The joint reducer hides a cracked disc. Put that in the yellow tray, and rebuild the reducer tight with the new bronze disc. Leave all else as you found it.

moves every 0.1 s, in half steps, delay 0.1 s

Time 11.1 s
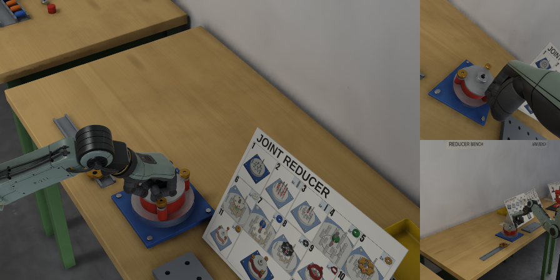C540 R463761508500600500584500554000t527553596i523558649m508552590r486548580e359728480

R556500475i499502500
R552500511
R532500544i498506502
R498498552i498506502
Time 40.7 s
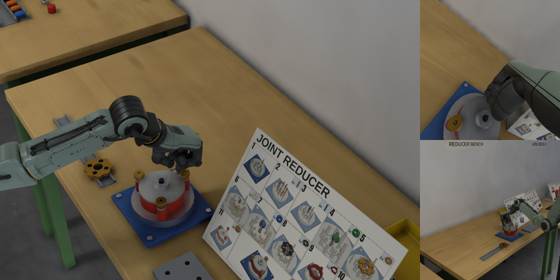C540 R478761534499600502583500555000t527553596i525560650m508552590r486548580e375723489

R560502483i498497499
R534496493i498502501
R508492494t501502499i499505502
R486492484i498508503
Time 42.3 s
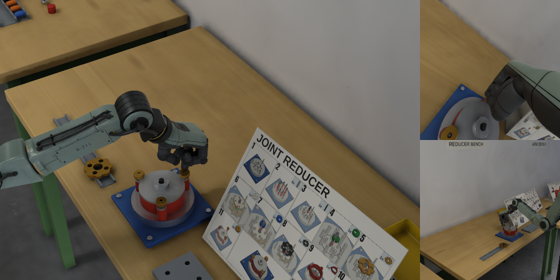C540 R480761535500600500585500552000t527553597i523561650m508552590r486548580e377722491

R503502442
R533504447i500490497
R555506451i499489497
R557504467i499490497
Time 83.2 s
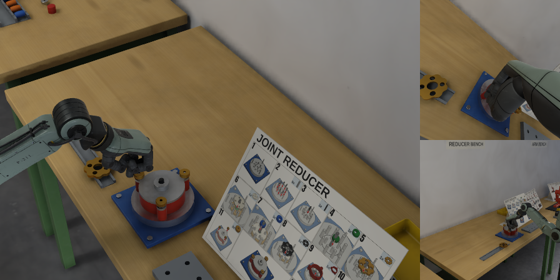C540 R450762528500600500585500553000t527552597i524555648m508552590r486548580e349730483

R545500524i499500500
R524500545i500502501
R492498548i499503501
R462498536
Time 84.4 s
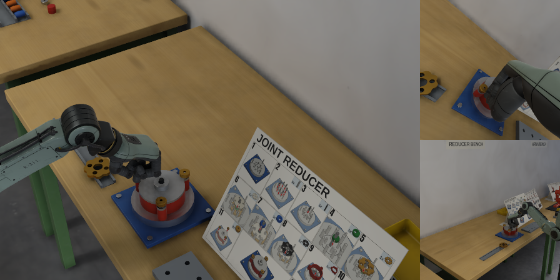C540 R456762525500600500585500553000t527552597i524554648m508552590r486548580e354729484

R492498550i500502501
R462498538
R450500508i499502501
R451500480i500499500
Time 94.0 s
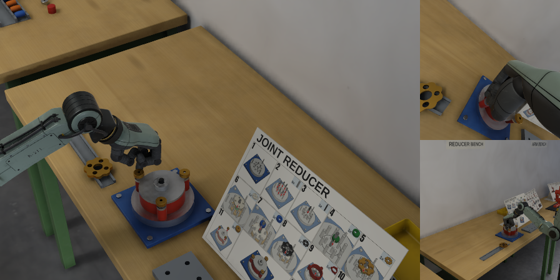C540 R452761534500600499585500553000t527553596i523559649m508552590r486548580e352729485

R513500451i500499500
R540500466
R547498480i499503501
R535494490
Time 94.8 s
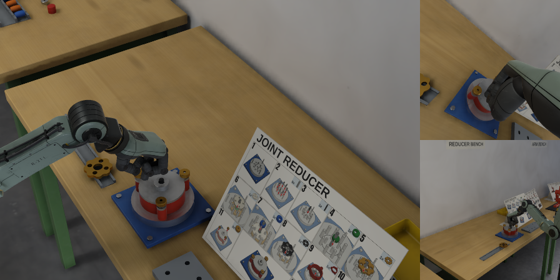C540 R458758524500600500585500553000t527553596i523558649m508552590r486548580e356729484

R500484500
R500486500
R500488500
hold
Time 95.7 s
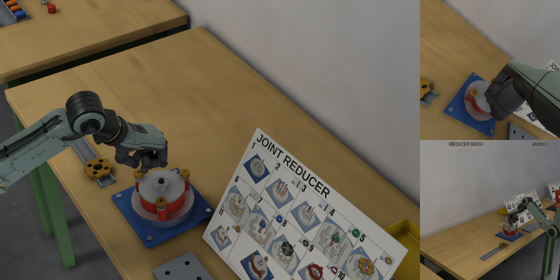C540 R458753524500600500585500552000t527553597i523559649m508552590r486548580e358728485

Rt494451547i497556499
Rt494440527i499547495
Rt497458506
Rt499480497
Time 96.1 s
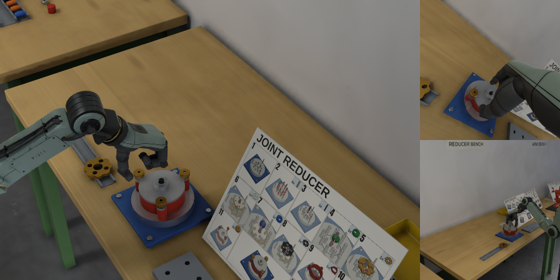C540 R458753524500600500585500552057t521507651i519615651m508552590r486548580e358728485

hold
Rt500497499
Ri500504499
hold
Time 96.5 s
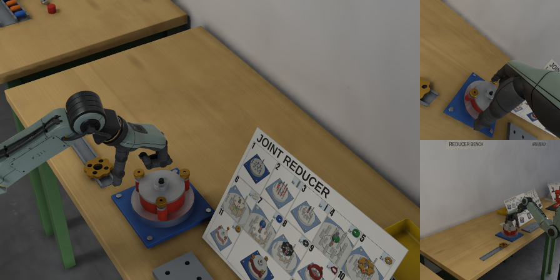C540 R458753524500600500585500552080t520488648i520621650m508552590r486548580e358728485

hold
R496500508t500506501i500498500
R489500517t500510501i500495501
R485500529t500511501i500492501
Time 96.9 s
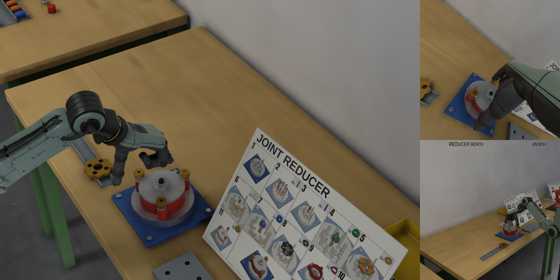C540 R458753525500600500585500553080t520489648i520624649m508552590r486548580e358728485

R482502533t500511500i500491501
R487510523t500510500i500490500
R496516508t500511500i500490500
R498512502t500511500i500490500
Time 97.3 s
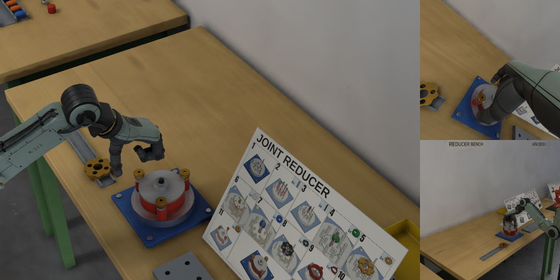C540 R455754531500600499585500552059t520504649i520612650m508552590r486548580e356729486

Rt500511500i500490500
R500500500t500510500i500490500
Rt500510500i500489500
Rt500509500i500489500
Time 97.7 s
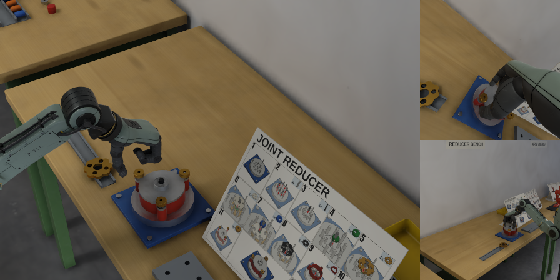C540 R454755531500600500585500553039t520517649i520598650m508552590r486548580e355729486

Rt500508500i500489500
Rt500510498i501488498m500500498r500500499
Rt500498500i499500500m500501500r500501500
Rt500498500i500500501m500500501
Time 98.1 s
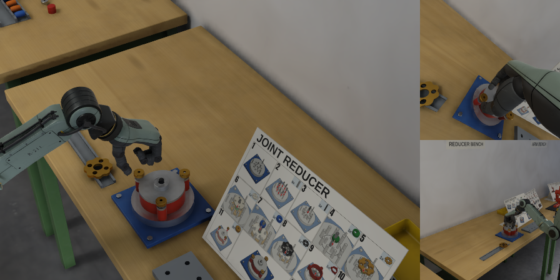C540 R455755531500600500585500552021t520528648i520584649m508552589r486548579e355729486

Rt501507499i501492499m500500501r500500499
R500502500t500500501i500499500r500499500
R498510500t500505499i500494499
R498520500t499497501i499504501r500500501
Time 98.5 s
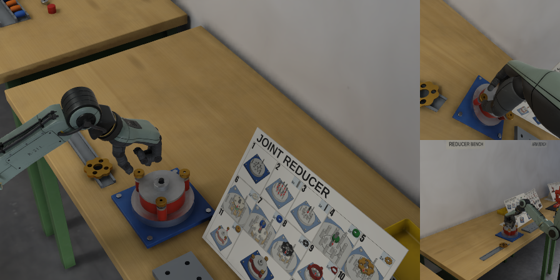C540 R455756531500600500585500552016t520531648i521580649m508552590r486548579e355729486

R498526500
R500524500
R500514500
hold
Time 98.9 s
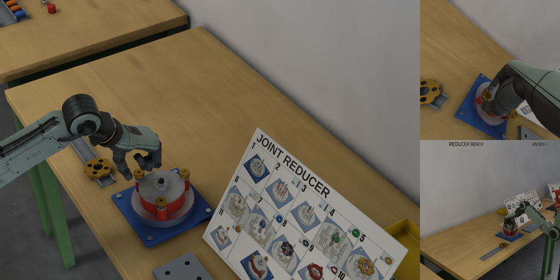C540 R454761531500600500585500553020t519529649i520583650m508552590r486548580e354729485

hold
Rt500504500i500498500
Rt500507500i500494500
Rt500510500i501491500
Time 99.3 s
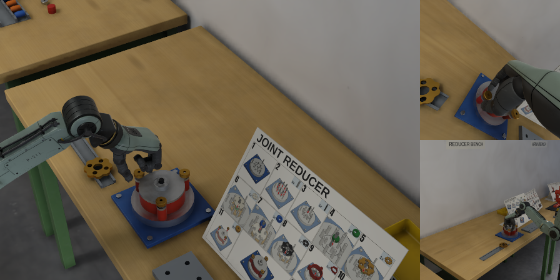C540 R454761531500600500585500553018t519531649i520583650m508552590r486548580e353729485

Rt500506500i501492500
Rt500500499i501494500
Rt501505498i501495498r500500499
Rt501511497i501491497m500500497r500500497
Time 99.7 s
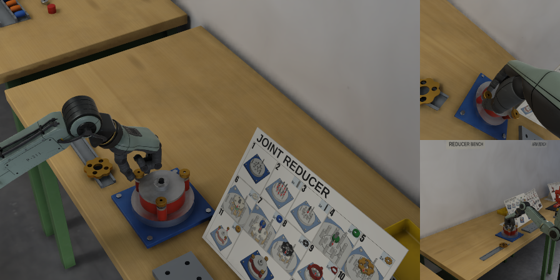C540 R454761531500600500585500552011t519534649i521576651m508552589r486548580e353729485

Rt502515496i502488496m500500496r500500496
Rr500500496
Rm500500496r500500497
Rt501513497m500500496r500500497
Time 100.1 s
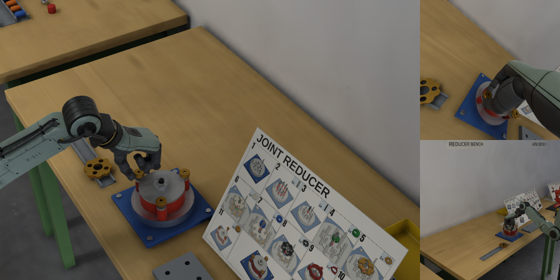C540 R454761531500600500585500552009t520536648i521576650m508553586r486548575e353729485

Rm500500496r500501497
Rm500500496r500501497
Rm500500496r500501497
hold
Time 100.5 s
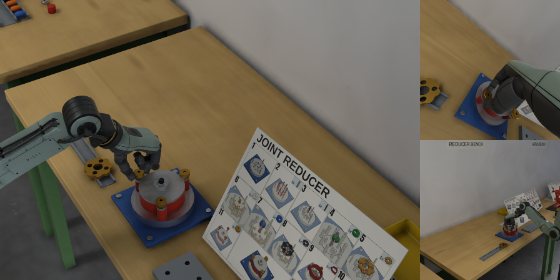C540 R454761531500600500585500553009t519536649i521576650m508553581r486549572e353729485

Rt502513497m500501497r500501497
R500498500
hold
Rm500500499r500501499
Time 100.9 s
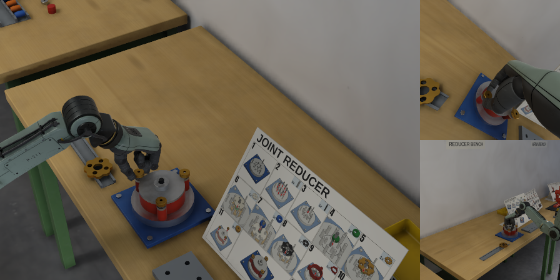C540 R454761531500600500585500553009t519536649i521576650m508554577r486550568e353729485

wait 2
R500496500
R500490500
R500482500
R498478500
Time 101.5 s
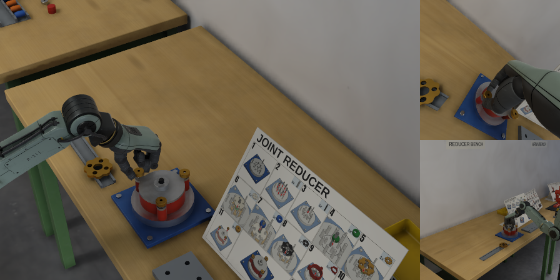C540 R454760531500600500585500553009t519536649i521576650m508554576r486551567e354729485

R500478500
R500480500
R500488500t503513496
hold
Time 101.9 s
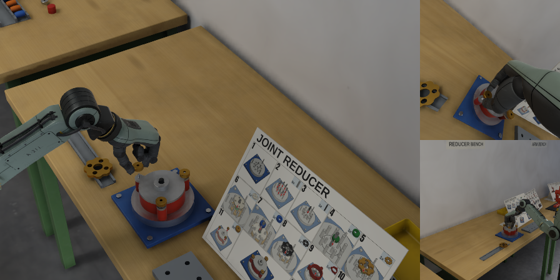C540 R454755531500600500585500553009t519536649i521576650m508554576r486551567e355729486

hold
hold
R501498512
R501498528
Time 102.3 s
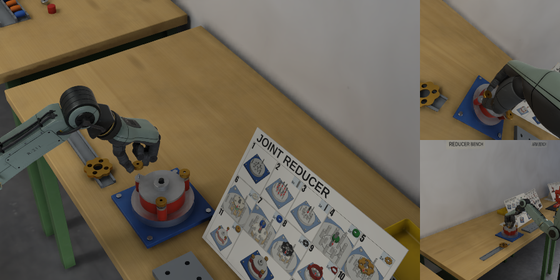C540 R454755531500600500585500553009t521537648i521576650m508554576r486551567e355729486

R501496550
R502494572
R504500586
R501512590
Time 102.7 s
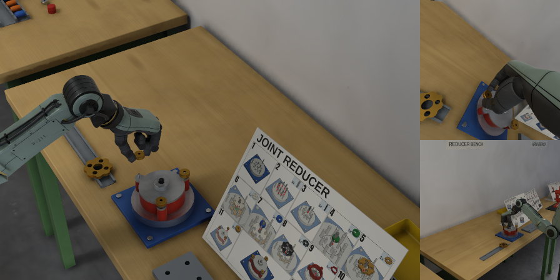C540 R455754542500600499585501552009t521537648i521576650m508554576r486551567e358728489

R502538570
R502564544
R501578518
R498582504
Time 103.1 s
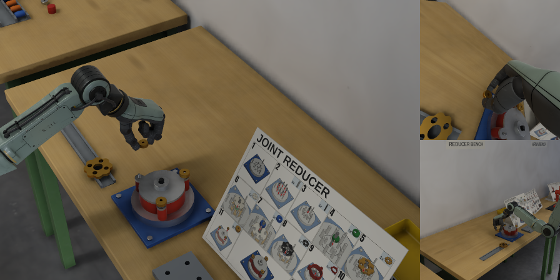C540 R455762557499600499585501553009t521537648i521576650m508554576r486551567e361726495

R498570498
R498554498
R500536498
R500522498t501509498i501490497
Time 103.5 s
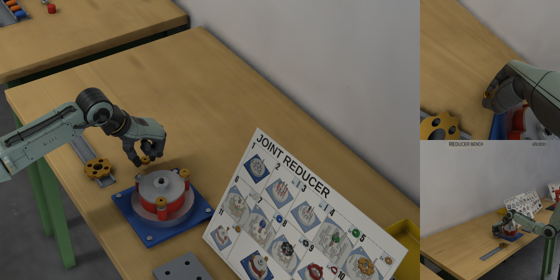C540 R455777558499600499585501553009t521537648i521576650m508554576r486551567e359727494

R500510498t500503499i500497499
Rt500499500i500501500
hold
Ri500501500
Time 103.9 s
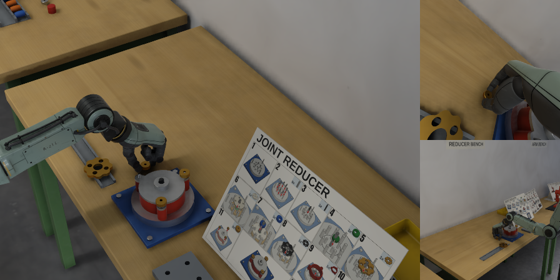C540 R455780558500600500585500553011t520535649i521577650m508554576r486551567e359727493

Rt500499500i500501500
Rt500497500i499503500
Rt500496500i499505500
Ri500505500
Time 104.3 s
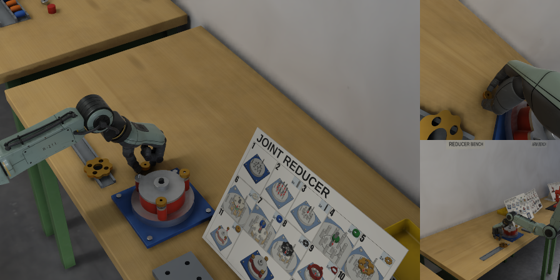C540 R455780558500600500585500553014t520533649i521578650m508554576r486551567e359727493

Rt500499500i500504500
Rt500501500
hold
hold
R500488500t500497500i499504500m500499506r500498505
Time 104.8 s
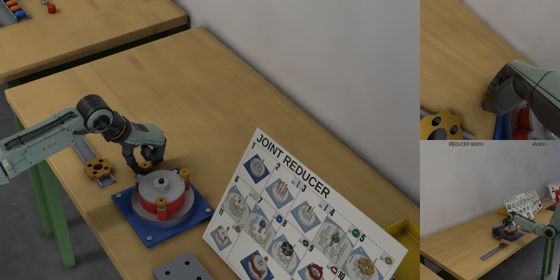C540 R455780558500600500585500553018t520531649i521583650m508554576r486551567e359727493

R500472500m500498509r500497508
R500448500t499497500i499501500m500498509r500498509
R502426496i500498500m500500507r500499506
R515410487m500500503r500500504
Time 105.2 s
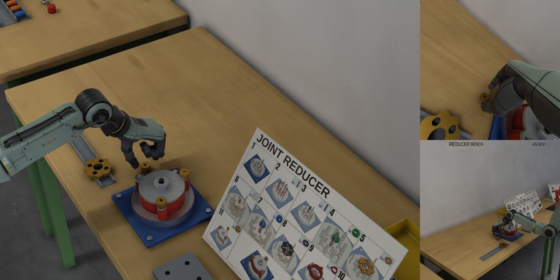C540 R455774558500600500585500553021t520529649i520586650m508551585r486548575e359727493

R529408473m500501502
R550426452m500501502
R570452431r500500501
R582476420
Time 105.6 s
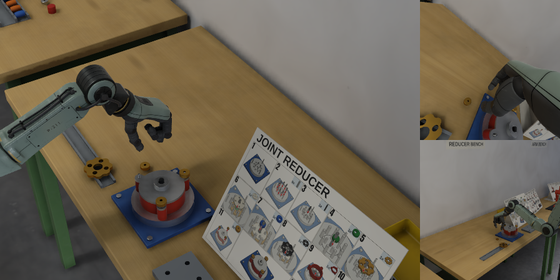C540 R461756552500600500585500553021t520528649i520585650m508552588r486548579e365725494

R580494422
R565500435
R546502454
R525510473
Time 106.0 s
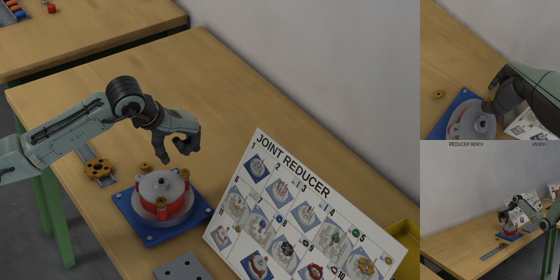C540 R478753535499600500585501553021t519528649i520585650m508552589r486548580e377721492

R511516489
R502512498
hold
hold
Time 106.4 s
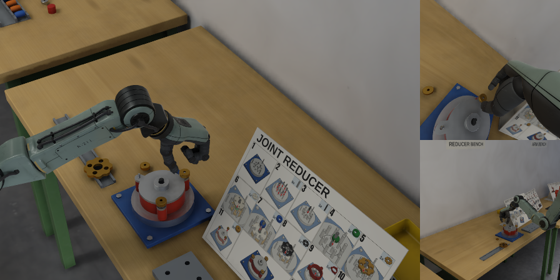C540 R482755532500600500585500553021t519528649i520585650m508552589r486548580e379721490

hold
hold
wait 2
R500510498
R500522498
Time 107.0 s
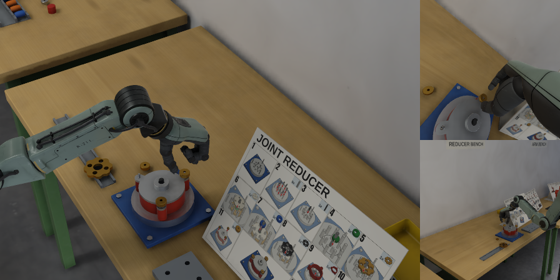C540 R482756532500600500585500553021t519528649i520585650m508552589r486548580e378721491

R500526500
R500522500
R500514500
hold
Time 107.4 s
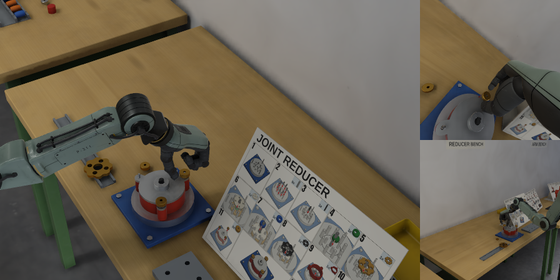C540 R482761532500600499585501553021t519528649i520585650m508552589r486548580e377721490

hold
Rt500502500i500499500
Rt500505500i500495500
Rt500508500i501492500
Rt500510500i501490500
Rt500501500i500498500
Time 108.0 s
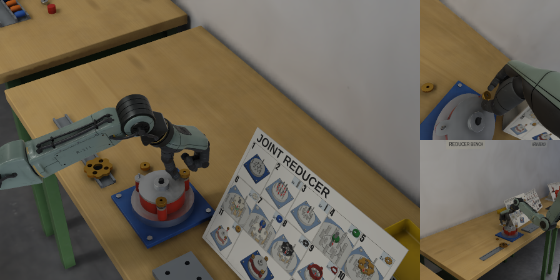C540 R482761532500600500585500553014t520533649i520580650m508552589r486548580e377721490

Rt500503499i500497499m500500499r500500499
Rt501508497i501492497m500500496r500500496
Rt501511497i502489497
Rm500500496r500500496
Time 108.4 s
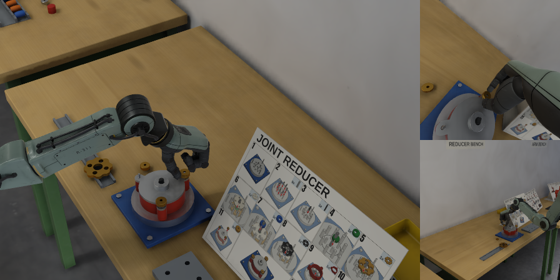C540 R482761532500600500585500552009t520536648i521576649m508553587r486548577e377721490

Rt501512497i502490497m500500496r500500497
Rm500500496r500500497
Ri501489497m500500496r500501497
Rm500500496r500501497
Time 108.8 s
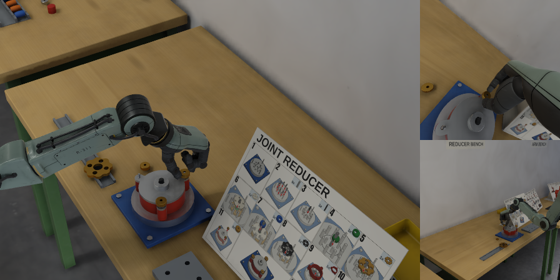C540 R482761531500600500585500552009t520536648i521575649m508553582r486549573e377721490

hold
R500496500m500500497r500501497
R500492500
R500482500m500501498r500501498
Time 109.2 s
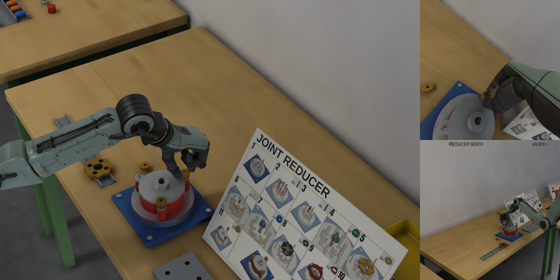C540 R482760531500600500585500552007t520538648i521574649m508553578r486550569e377721490

R498480500t500504499i500497499r500501499
R500478500i500499500m500501501r500501500
R500480500t500500501i500499500m500500501r500500501
Rt499493503i499508503m499499513r500497512
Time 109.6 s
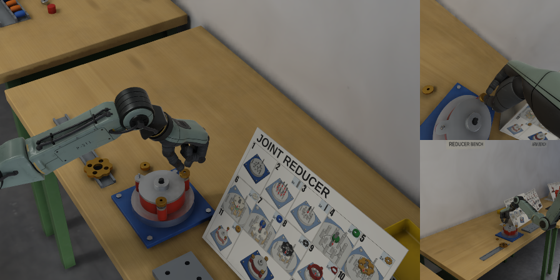C540 R482756532500600500585500552000t520545646i522567648m509554577r486551568e378721490

Rt499496503i499505503
R500500500t500499501i500503501r500499508
Rt501509498i501492498m500500499r500501499
Rt500500499i500499500m500500501r500500501
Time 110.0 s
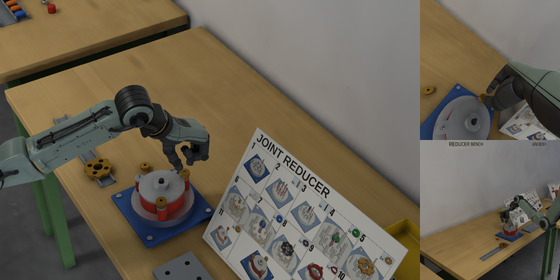C540 R482755532500600500585500553000t520542649i522571650m508553589r486548579e378721490

Rt499492502i499509503m500500506r500500501
Rt499473505i499525505m499505526
Rt500463503i502539502m498530550
Rt500455498i508540498m500557552
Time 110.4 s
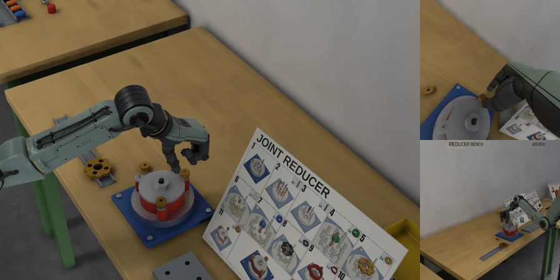C540 R482755532500600500585500553025t519527652i521588654m507554608r486548580e378721490

Rt501468496i508525497m502564531
Rt500482496i507515496m502542508
Rt500493498m501519499
hold
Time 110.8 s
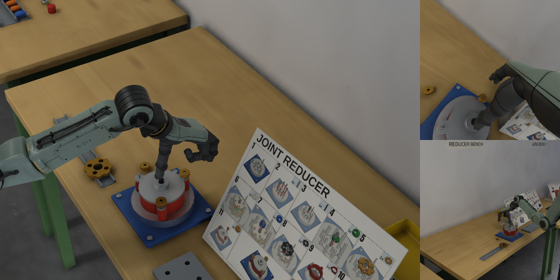C540 R482755532500600500585500553114t520488648i530620651m508622650r486549580e378721490

R500500500500502500500t500502501i500502499m500499500
R500500500500508500500t500506501i500498499m500493500
R500500500500518500500t500510501i500496499m500490500
R500500502500534500500t500511501i500493499m500490500
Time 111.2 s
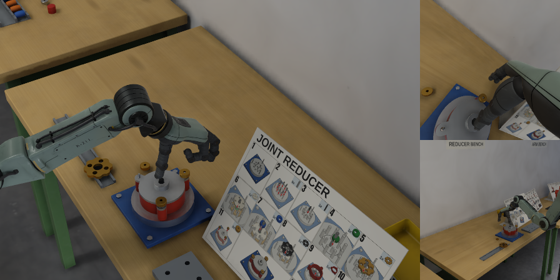C540 R482755532500600500587500548109t519491648i530617651m508620650r486549580e378721491

R500500502500550500500t500508500i500492499m500490500
R498500502500558500500t500506500i500490500m500490500
R498502500498562500500i500490500m500489500
R500502500498566500500t500502498i500490500m500489500
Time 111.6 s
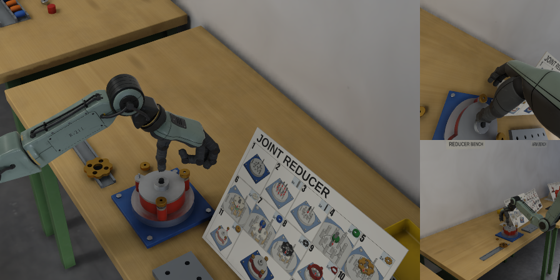C540 R481755532499600500599501512084t519503650i530606650m508606650r486549580e375722494

R500502502498568500500t500506500i500490500m500489500
R500502502498568500500t500509500i500489500m500489500
R500500502498566500500t500510500i500489500m500490500
R500502500498562500500t500511500i500489500m500490500
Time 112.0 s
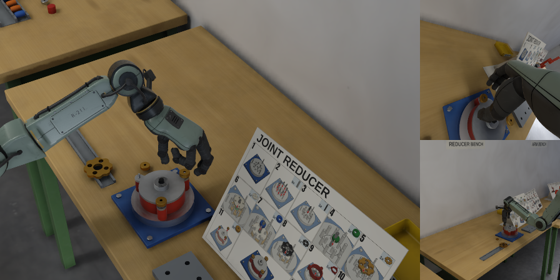C540 R481756532499600501592501461063t519510649i530592650m508592650r486549580e377719500

R500500500498552500500t500511500i500495500m500495500
R500500502498534500500t500511500i500496500m500496500
R500500500498518500500t500511500
Rt500501499i500497499m500497499r500500499
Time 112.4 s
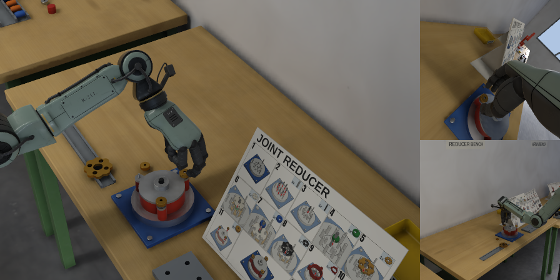C540 R481756532500600500574500433041t519524649i530584650m508584650r486549580e383715507

Rt500499500i501500500m500499500r501500500
Rt500502500r501500500
Rt500504500i500499500m500499500r500499500
Rt500501500i499500500m500501500r499500500
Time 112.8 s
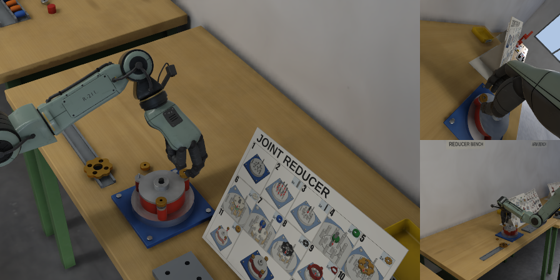C540 R481756532500600500573500431037t519526649i531583650m508583650r487548580e383714507

Rt500501500m500501500
Rt500501500i500501500
hold
R500506500t500501500
R500518502
R500526502
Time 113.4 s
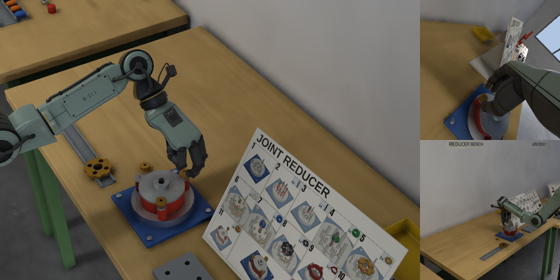C540 R481756532500600500573500432036t520528649i531583650m508583650r486548580e383714507

R498528500
R498520498
R500510500
R500502500
